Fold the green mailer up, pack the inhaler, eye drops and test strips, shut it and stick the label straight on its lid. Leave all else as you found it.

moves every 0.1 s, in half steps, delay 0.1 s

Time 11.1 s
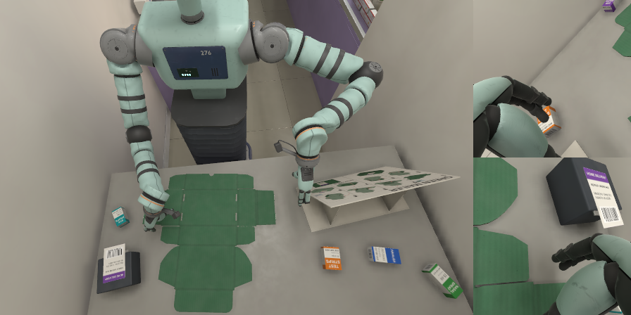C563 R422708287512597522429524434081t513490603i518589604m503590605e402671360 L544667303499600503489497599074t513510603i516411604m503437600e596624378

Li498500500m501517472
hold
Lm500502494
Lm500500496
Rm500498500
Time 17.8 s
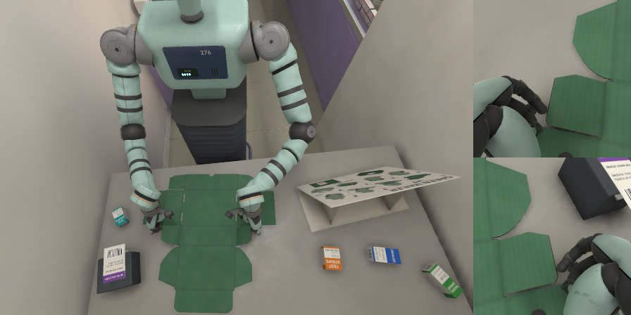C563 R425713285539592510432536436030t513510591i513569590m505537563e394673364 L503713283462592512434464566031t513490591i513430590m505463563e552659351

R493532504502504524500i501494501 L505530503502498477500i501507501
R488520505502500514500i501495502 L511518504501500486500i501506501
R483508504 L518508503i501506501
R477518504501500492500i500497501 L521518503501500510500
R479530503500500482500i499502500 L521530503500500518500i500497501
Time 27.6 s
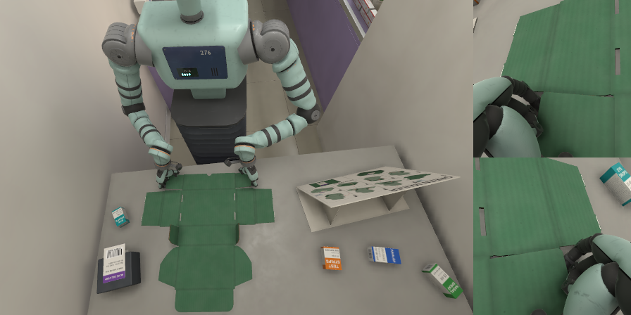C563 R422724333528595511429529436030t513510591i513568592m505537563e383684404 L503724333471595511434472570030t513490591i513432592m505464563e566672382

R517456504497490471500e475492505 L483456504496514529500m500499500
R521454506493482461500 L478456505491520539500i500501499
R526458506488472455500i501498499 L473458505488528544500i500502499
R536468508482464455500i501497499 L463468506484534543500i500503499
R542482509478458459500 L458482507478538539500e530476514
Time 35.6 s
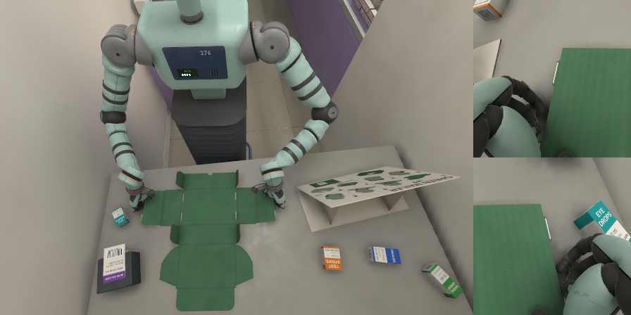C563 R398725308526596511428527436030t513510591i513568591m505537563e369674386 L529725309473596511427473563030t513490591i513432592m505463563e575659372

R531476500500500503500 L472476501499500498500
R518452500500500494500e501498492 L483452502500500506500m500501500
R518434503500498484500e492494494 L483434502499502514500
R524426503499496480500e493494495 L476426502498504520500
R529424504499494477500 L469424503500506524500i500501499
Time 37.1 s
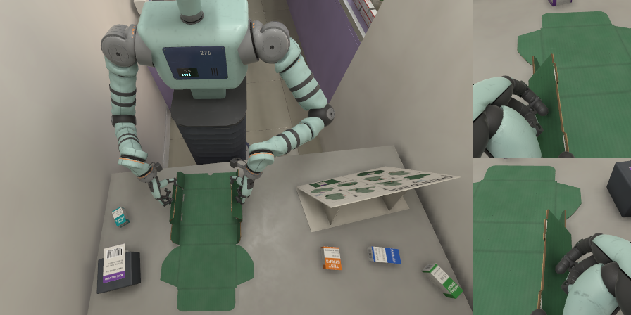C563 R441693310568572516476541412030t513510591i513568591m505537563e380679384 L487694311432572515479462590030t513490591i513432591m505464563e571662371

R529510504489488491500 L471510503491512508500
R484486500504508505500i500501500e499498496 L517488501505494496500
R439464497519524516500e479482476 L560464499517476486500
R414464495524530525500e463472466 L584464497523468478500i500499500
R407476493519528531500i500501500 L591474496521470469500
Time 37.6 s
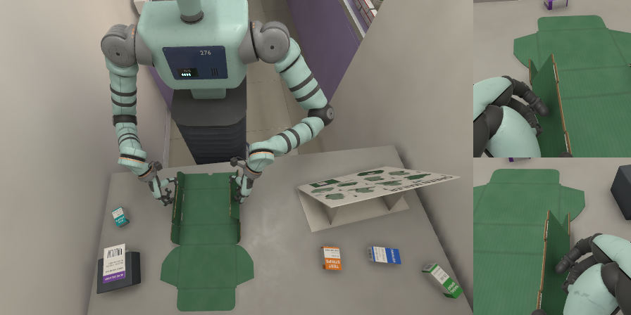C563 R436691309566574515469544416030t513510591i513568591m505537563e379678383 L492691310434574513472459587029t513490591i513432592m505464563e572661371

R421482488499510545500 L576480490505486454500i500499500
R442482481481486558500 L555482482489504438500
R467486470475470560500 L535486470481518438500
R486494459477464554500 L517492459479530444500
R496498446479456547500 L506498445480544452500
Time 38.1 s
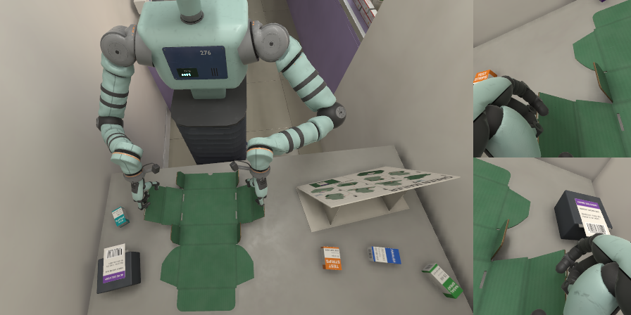C563 R419688303525597508460517410030t513510591i513569591m505537563e371670374 L509688304474596507457482588030t513490591i513432592m505464563e576649361

R499500440481450540500 L500498439483552459500
R499498462487468524500 L499498462489534475500
L498496489495512491500
R500496503500498500500 L500496503
hold
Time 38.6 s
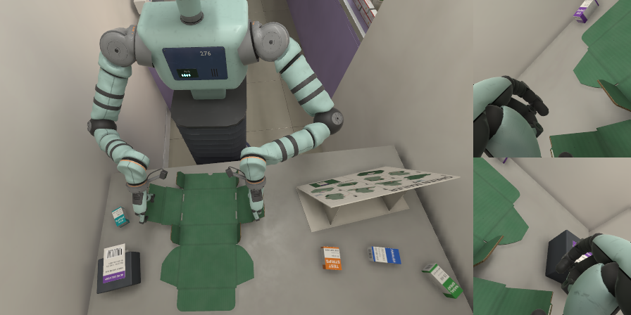C563 R418688293500600500484500401030t513510591i513569591m505537563e369663366 L510688294500600500482500598030t513490591i513432592m505464563e571646354

hold
hold
Lt500501503i500497504m500500503
R500498503 Lt503506509i501491511m499498517
Lt500513512i502484512m498481535
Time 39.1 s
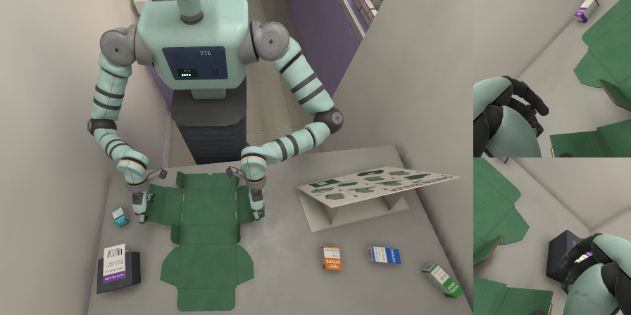C563 R418688293500600500484500401030t513510591i513569591m505537563e369663366 L510688294500600500482500598031t513491592i513429594m505464564e571646354

Lt498518509i503486508m498453538
Lt499514505i504490503m499454526
Lt500508501m500464509
Lt500503500i502498500m500483500
Lm500492499
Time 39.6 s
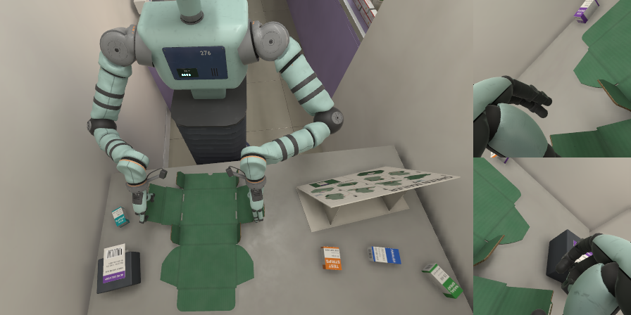C563 R418688293500600500484500401030t513510591i513569591m505537563e369663366 L510688294500600500482500598081t513510603i517411604m503416606e571646354

hold
Rt500499503i500502504m500500503
Rt503493509i501509511m499503518
Rt500487512i502516512m498522536
Rt498482510i503515509m498543538
Rt499487505i504511503m499545525
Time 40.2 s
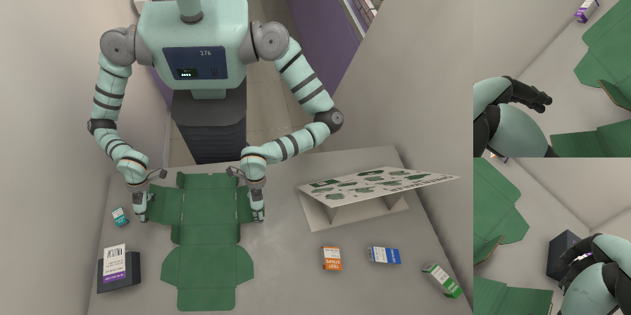C563 R418688293500600500484500401043t515504599i513578601m504540581e369663366 L510688294500600500482500598081t513510603i518411604m503411605e571646354

Rt500492500
Rt500497499i502501500m500518500
hold
hold
hold
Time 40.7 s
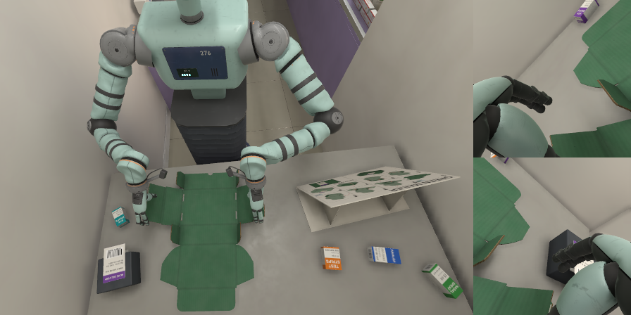C563 R418688293500600500484500401081t513490603i518589604m503589605e369663366 L510688294500600500482500598081t513510603i518411604m503411605e571646354

hold
R501496502e527528513
Re557554527
Re573558530
R500498503498500501500e578552530
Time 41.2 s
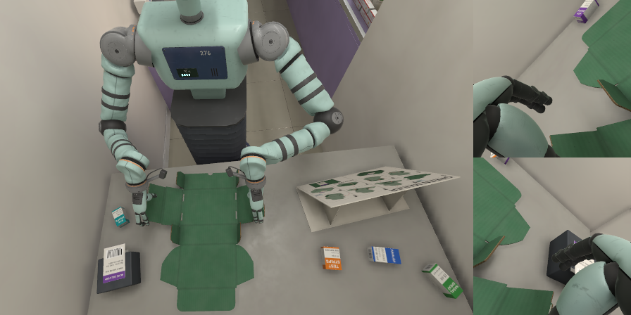C563 R418688293500600501484501401081t513490603i518589604m503590605e375669369 L510688294500600500482500598081t513510603i518411604m503411605e571646354

Re584544528
Re583534524
Re554518514
hold
hold
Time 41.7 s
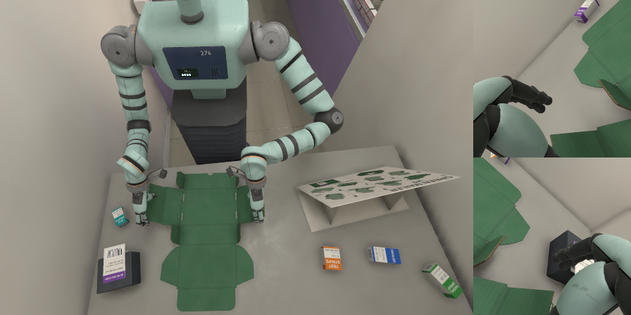C563 R418688293500600500484500401081t513490603i518589604m503590605e395680376 L510688294500600500482500598081t513510603i518411604m503411605e571646354

hold
hold
hold
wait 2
R506498510500476500500t500509501i500496501m500496500 L477498507499524498500t500497501i500503501m500504500
R514498517500450500500t500515501i500491501m500490500 L455498512499548498500t500496501i500505501m500505500
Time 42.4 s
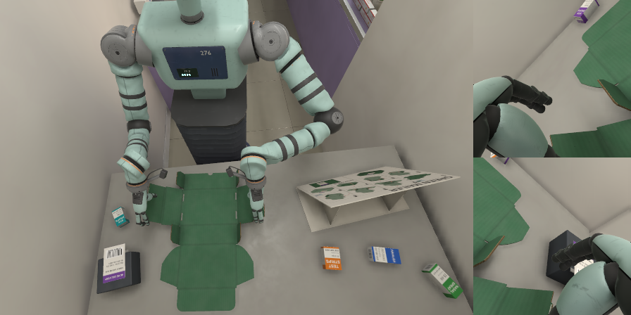C563 R418688293500600500484500401081t513490603i518589604m503590605e395680376 L510688294500600500482500598081t513510603i518411604m503411605e571646354

R514498520500440500500t500516501i500488501m500488500 L448498516497556500500t500496501m500505500
R514498520498440501500t500514500i500488500m500488500 L448498516497556500500t500495501i500505500m500505500e502486493
R514498520498440501500t500513500i500489500m500488500 L452498515499556498500t500495501i500502500m500501500
R514498520498442501500t500506500i500489500m500488500 L455500512499556498500t500483502i500510502m500505501
R515498521497444500500t500506500i500489500m500488500 L455502512499554498500t500498500i500501500m500501500
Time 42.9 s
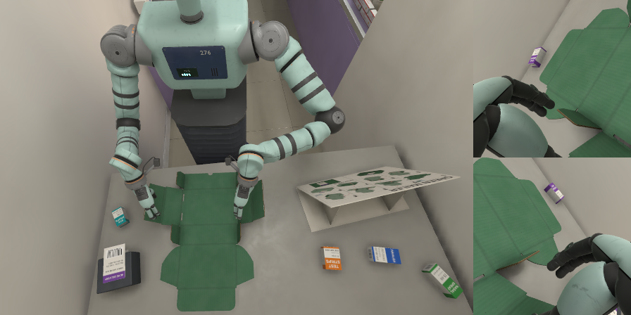C563 R422689298498600499536500407052t513509604i517573606m503574605e383677378 L497689297502600498531501595074t513504605i517418605m503417605e571644353

R515500524497440500500t500505500i500499500m500499500 L452502515499558498500t500488501i500509501m500505500
R516502531497426503500t501517497i500493499m500498499e471486493 L442504518497572500500t500506499i500497499m500500499
R518502540494414505500t500502500i500498500m500497500e475484492 L430508520496584498500t500494500i500503500m500503500
R518504545491418505500t501508499i500490499m500494500e478486495 L432510519497582497500t500507498i500495499m500499500
R518504548490428503500t500493501i501500500m500497500e484492500 L438512516499574498500t500505499
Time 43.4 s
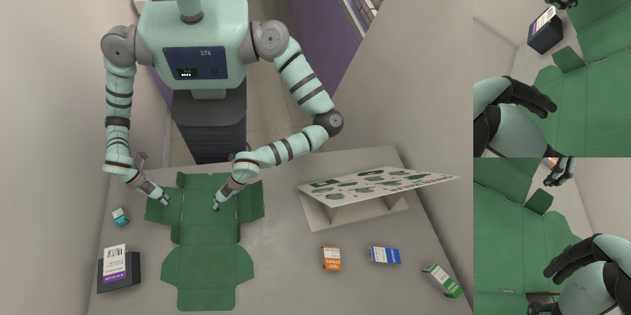C563 R427690305498600494585499448029t513523603i517563605m503565605e375673377 L482691301502600494582502557063t513497606i517423606m503420605e567640347

R516506549490442503500t500495501i500501500m500499500 L448514516499560498500
R513508552487454503500 L458514512497548500500m500499500
R510510552486468502500 L469518510499536498500
R509512553486478502500 L479520510499524498500
R506520556480488501500e509528569 L490522506500512500500
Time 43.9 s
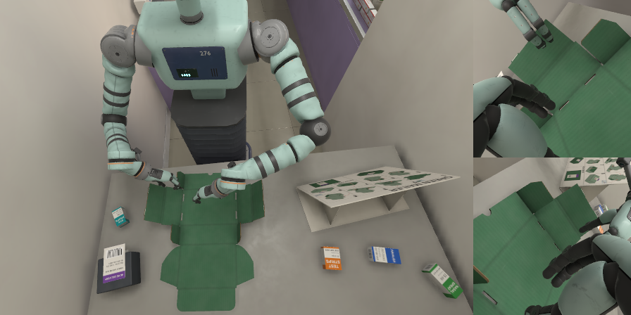C563 R431693319500598479600499498033t513517605i518562605m503562605e371675385 L468697304501600492600500505070t513502605i517420605m503420605e554640340

R504530557476496500500e521536595 L495526504500504500500
R501544560470500499500 L500536503
R497550558466500500500 L503546503
R497530537477500501500 L501552502
R499508514 L501552502498500501500
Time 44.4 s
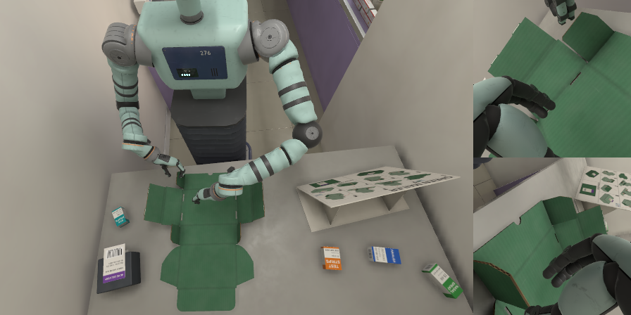C563 R431702332501590457600499501033t513516605i517562605m503562605e377682411 L467706305500600492600500502070t513502605i517420605m503420605e552645341

L500532500
R502498499500500500500
hold
hold
hold
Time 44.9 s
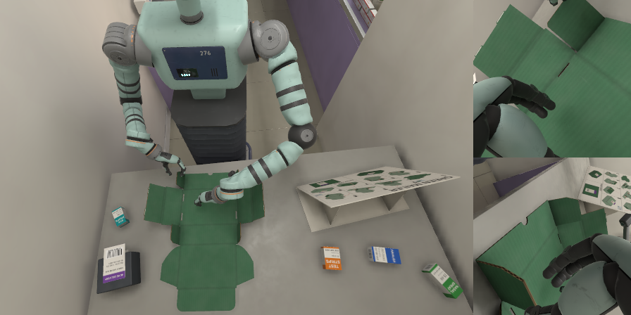C563 R431704333501589453600500501033t513516605i517562605m503562605e378682414 L467713305500600492600500501070t513502605i517420605m503420605e550649343

hold
R498514494t500506500i500495500m500496500 L500518503
R495530485 L501538504
R494536484i500495500m500496500e513506497 L501538504499500498500
R494532484t500505500i500495500m500496500e514506498 L500530506
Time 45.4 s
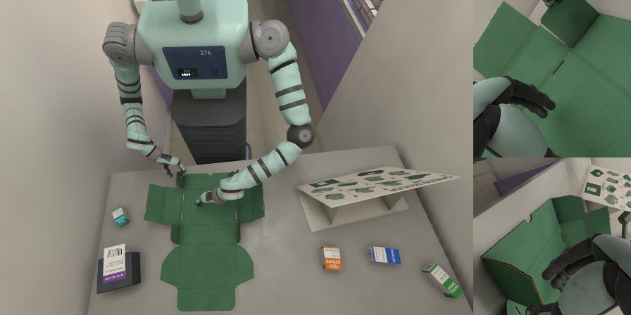C563 R430707332501589454600500501027t513520605i517559605m503560605e378682414 L467718305500600492600500501070t513502605i517420605m503420605e548652344

R496518493498500501500t500504500i500495500m500496500 L501524504
R500504500t500504500i500495500m500496500 L501518504
Rt500504500i500495500m500496500 L500514503
Rt500504500i500495500m500496500 L501516502
Rt500505500i500495500m500496500 L501516502i501499500
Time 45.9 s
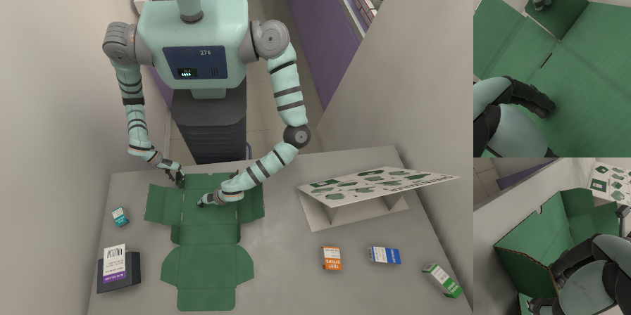C563 R430712330501588453600500501015t513526605i517552605m503554605e380683414 L467723306499600491600501502070t512502605i517420605m503420605e546655346

Rt499505500i500494500m500495500
Rt499505500i500494500m500495500
Rt500505500i500494500m500495500 Lt501499500i502498500
Rt500500499i500499499m500495500
R500498497503500500500t500500499m500495500 Lm501499500
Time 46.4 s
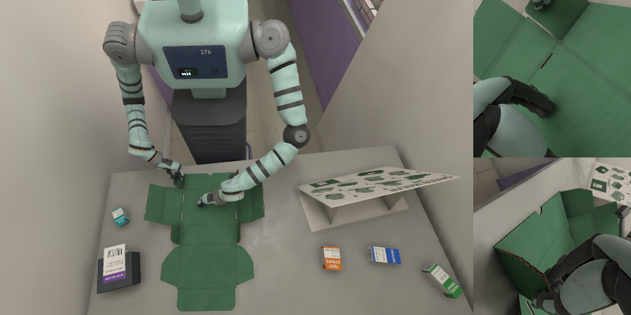C563 R430712330501588453600500501003t513531605i518546606m503546605e380683414 L467723306499600491600501502070t512503604i517420605m503420605e546655346

R501494486518500500500t501509497i500493497m500499499 Li502498500
R503490476534500500500t502523491i499484494m501496497
R504490468540500500500t504533483i498477489m501492494
R504492465541500502500t504534480i498475486m501490494 Lt501499500i503498500m500499500
R504496462538500502500t504533481 Lt502498500i503497500
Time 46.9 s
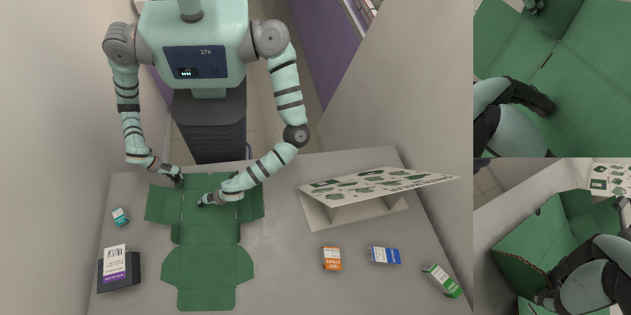C563 R431711326501597476600500501000t514534604i516544606m504544604e376680394 L467723306499600491600501502070t512503604i517420605m504419605e546655346

R503500458535500501500e505478417
R502504459530500501500i497477487e514482427
R505510459523500502500t502534480 Lm499501500
R506518461511500501500
R506524464 Lt502499501
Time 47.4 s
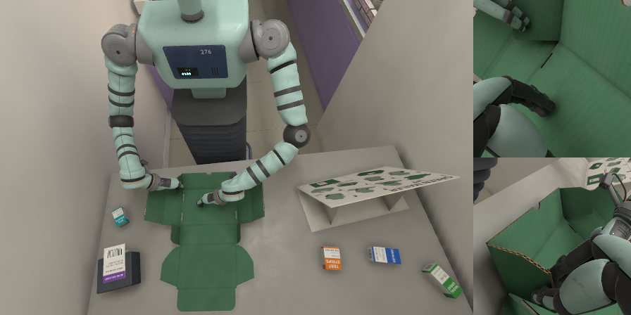C563 R432710318500600502600500502000t515534604i518543605m507543604e378675378 L467723306499600491600501502070t512502604i517420606m504419605e546655346

R505530469497500500500 L500512503i503498499
R505534475496500501500 L500506503
R507538481494500500500 L500492503
R507538486493500501500 L500476503
R505524496 L500476503t500499500i499501500
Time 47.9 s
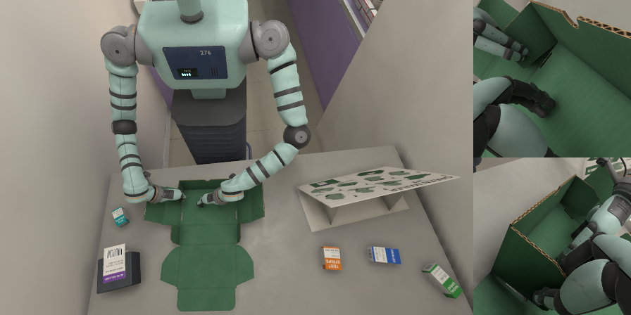C563 R434717310500600502600500501000t513534604i518543605m507543604e384675372 L467723306500600492600500502070t513501605i520418605m503419605e547655345

R500510503 Lt499501500i498501501
Rt505534480i497478488m497489493
Li499501500
Rt504526487i497483492m498491495 L500494500t499499500i499504500m500503500
R500500503t501509497i500494498m501497499 L509476498497500500500t499493500i499509500m500509500
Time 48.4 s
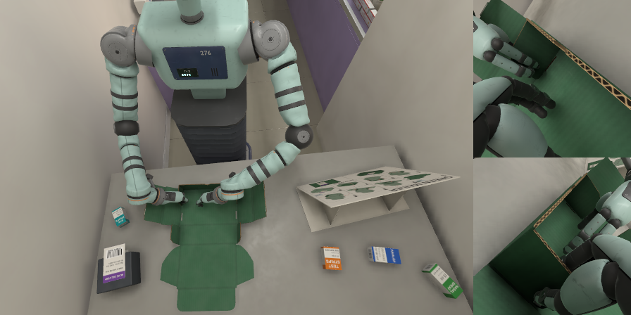C563 R435719309500600500600500501000t512534604i518543605m504544604e385675372 L467720306500600491600500501070t513502605i518419605m503420605e548653345

R500496503t500499500i501500500m503500500 L520458496496500501500t500490499i500512500m500512500
R500486503t500499500i500501500m502501500 L527454495494500500500t500490499i500512500m500512500
R500476500t500499499i500502499m501502499 L533454490493500501500t500491500i500510500m500505500
R505462493494500500500t500499499i500502499m501503499 L544452484492500499500t500496500i500505500m500505500
R511456485492500499500t500495499i500508499m501507500 L554454474489500499500t500496500i500503500m500504500
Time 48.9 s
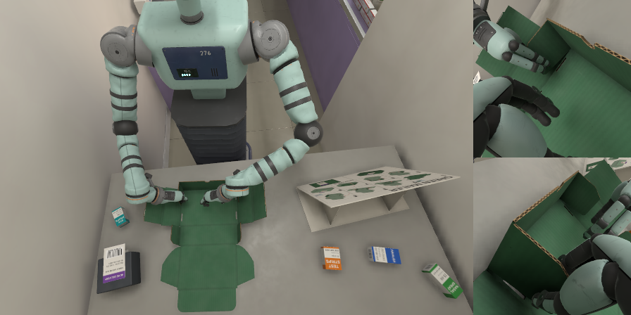C563 R435717308500600500600500501002t513531605i519545606m507545604e384675372 L473711304500599487600500502045t513491604i518433605m503433605e555648345

R519468489492500499500t500488500i500514500m500513501 L563458462487500500500t500497500
R526486496493500501500t500485500i501516500m498516501 L566464454487500500500t500499500i500501500m501500500
R536496499494500500500t500483501i499518501m497514501e527506498 L558476453490500498500t500491499i500506499m500503499
R544498499t500482500i499518500m497518500e534508494 L546490455490500495500t500498500i500501500m501500500
R552502500497500500500t500482500i498519500m498520500 L536496453491498492500t500494500i500504500m500503500
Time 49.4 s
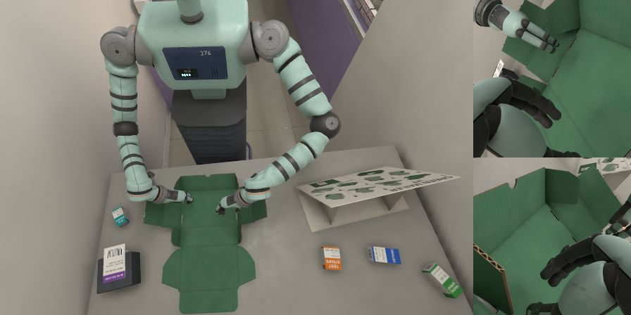C563 R441710305500600493600500501033t513517604i520561605m506562605e386674370 L489701292501597476600500502037t513486604i518437605m504436605e566641347

R562506502497500500500t500486500m498515500 L528500455492496488500t500502500i500497500m500499500
R572510504t500492500 L519500455494494484500t500502500m500499500
R572510504m499502500e533494480 L513502457496494483500i500497500
R545506504e513490484 L505500475497498490500
R514500504
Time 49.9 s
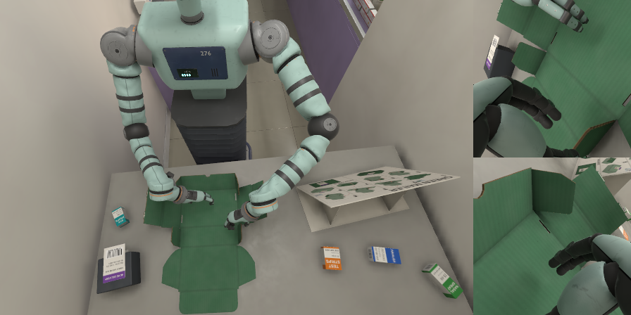C563 R459713305500600492600500502070t513498605i518580605m504581605e396675366 L497702279513595471599488505035t513485604i518437605m504437605e562639343

L498496501499500498500
hold
L498496504
hold
R497498500
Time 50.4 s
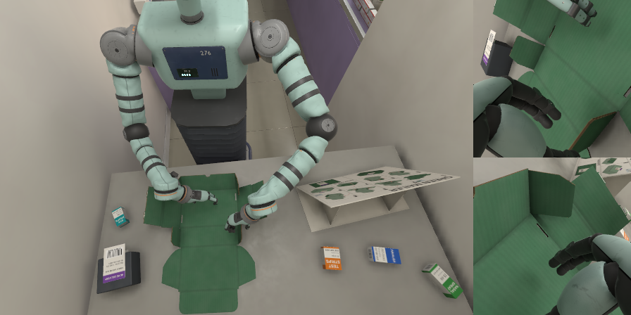C563 R461713306500600492600500501070t513498605i518580605m503581605e397674366 L497702278514594470599487506036t513485604i518436605m504436605e561638342

hold
hold
hold
R497518500497498500500 L498516501500498500500t500495500i500505500m500504500
R496536495497494500500e502496493 L500536500500496500500
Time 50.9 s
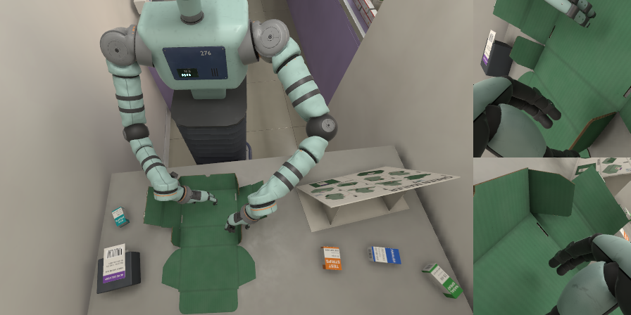C563 R460714305500600492600500502070t513498605i518580605m503581605e397674366 L497702278515594470599487506036t513485604i518437605m504436605e561638342

R498538494e497490484 L500542500497494500500t500495500m500504500
R499532496500498500500 L500540500t500496500i500505500m500504500
R499524498 L498522501500498500500t500496500m500504500
R498518501 L500504503i500505500m500504500
R500512503 Lt500496500i500505500m500504500
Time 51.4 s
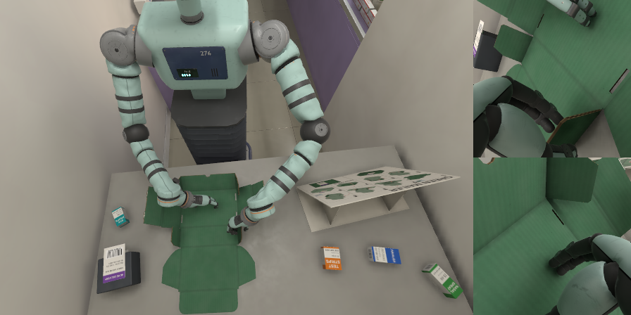C563 R460723304501600491600499505070t513498605i518580605m503581605e397674365 L497712278515594470599487509021t513478604i518445605m504444605e558644343

R498514504 Lt500496500i500505500m500504500
Lt500496500i500505500m500504500
R498514501i501501500 Lt500496500i500505500m500504500
Lt500496500i500505500m500504500
Rt502501500i501502500 Lt500496500i500505500m500504500
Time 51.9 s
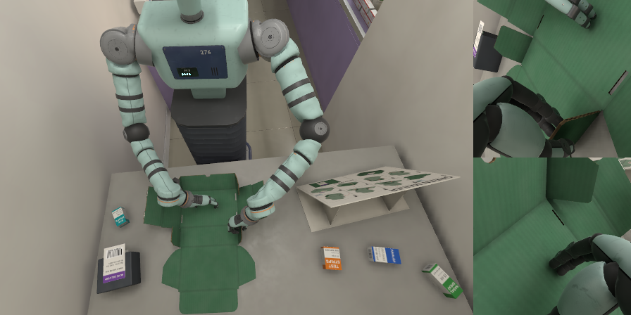C563 R460723304501600491600499504070t512497604i517580605m503580605e398674364 L497712278515594470599487509009t513472604i518452605m504449605e558644343

Lt500496500i500506500m500504500
Ri501502500 L500498503497500500500t500496500m500504500
L498496513483500499500t499500500i500501499m500504500
Ri502502500 L495494525469500498500m500505500
L495494534465500499500t500497499i500503499m499500500
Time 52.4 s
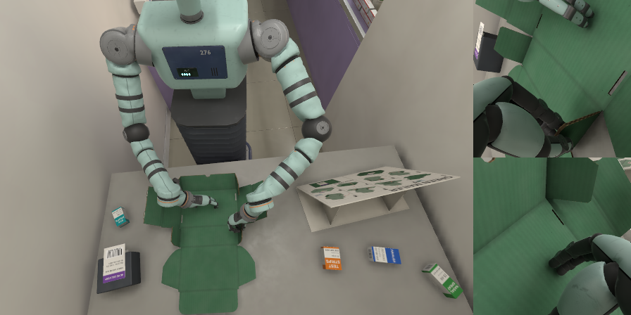C563 R460723304502600491600499505071t512497604i518580605m504581605e398674364 L497711279516591462599487510003t512471605i518455606m504455605e560644345

L492496536465500499500t502484494i499512496m500502498
Ri501503500 L492496533470500499500t504472487i498520491m500506495
Rt502502501 L493498532482500500500t506466480i497525486m501509494
L493500532494500500500t506468481i497525486
L493502532504500499500t506469482
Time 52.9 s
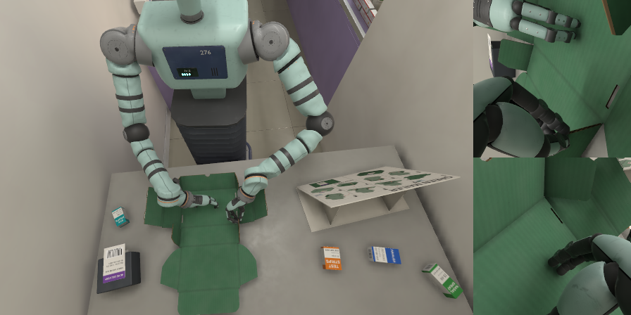C563 R460723304501600491600499505071t513498604i519581605m503581605e398674364 L495711288517579441598489514000t511466603i518460605m504456604e567653356

L495506531516500500500i497520488m499511494
Rt500501500i499500500 L493512529524500500500
Ri498499500 L494518526531500500500i498519489
L494520524534500500500t510472484m496513493
R496512501 L497524521535500501500
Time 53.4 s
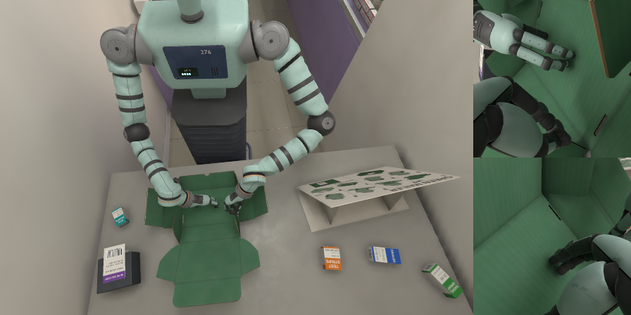C563 R461723304501600491600500505072t513498605i519583605m503581605e398673364 L493713296516588456599488512000t508463602i516470600m508454604e567651355

R496506501i498498501 L497528515535500501500t512473485m497515492
R496490501i498497501m500499501 L501530510534500500500
R497476500 L502530506528500499500
R500476500t499500500i500498500m500499500 L503520503517500498500t512475485m501514492
Rt499499500i501500500 L504508505507500499500
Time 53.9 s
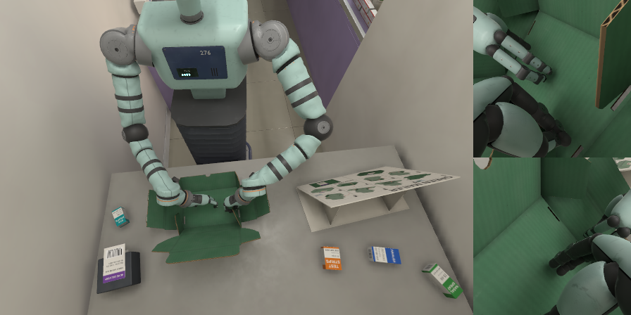C563 R460721304500600491600500504069t513499605i517580606m503580606e396673364 L492720300515597482599486508000t509461602i516470600m502454604e562648349

hold
hold
Lt512476486m501515492
hold
hold
R492464499497494500500t500505500i500497500m500495500
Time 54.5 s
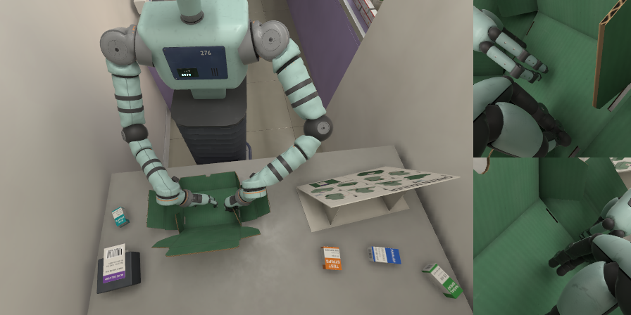C563 R460720304500600491600500504070t513498605i518581606m503580605e396673364 L492720300515597483599487508000t509461602i516470600m504453604e562648349

R483430496497490500500t500511500i500491500m500489500
R470422489496492501500t500511500i500490500m500488500 L501502502t513476486m501516491
R454426484494496502500t500510500i500491500m500488500
R437432475492500507500t500509500i500491500m500495500
R426440469491502511500t500503500i500497500m500496500 Lm502515492
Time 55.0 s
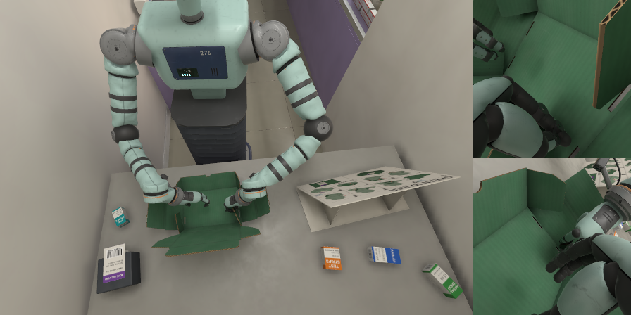C563 R453705301500599487600501510049t513509605i518571606m503568605e388669360 L492720300515597483599487508000t509461602i516470600m502453604e562648349

R434462469491500508500t500503500i500496500
R451486476493500504500i500497499e483494502 Lt514477487
R464508483493500501500t501514498i500489498m500494499e494506508 Lm501517491
R475520490494500500500t500502500i500497500m500499500 Lm500518490
R486514496i500501500
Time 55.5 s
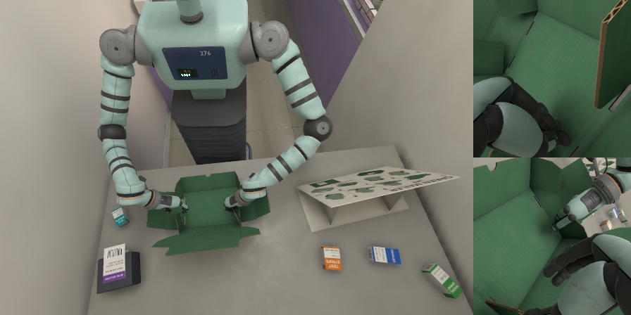C563 R438698294495598479599507509035t513516605i518562605m503563605e380664359 L492720300515597483599487508000t509461602i516470600m504453604e562648349

Lt515477487m502516491
hold
Rm500501500
hold
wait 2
R504496502
